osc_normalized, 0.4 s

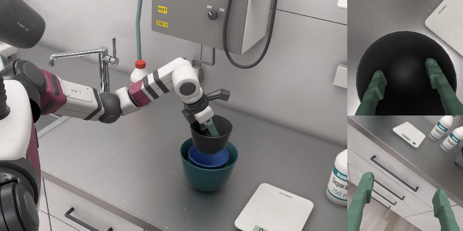R 497 -309 1092, 49 72 -50, 87 -44 23, 100. L 585 275 1145, 43 9 -90, 20 -98 0, 69. Camera 199 -745 1901, 21 81 -54, 97 -23 4

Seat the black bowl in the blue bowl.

[0.000, 0.000, 0.000, 0.000, 0.000, 0.000, -1.00, 0.002, 0.003, -0.034, 0.000, 0.000, -0.014, -0.43]
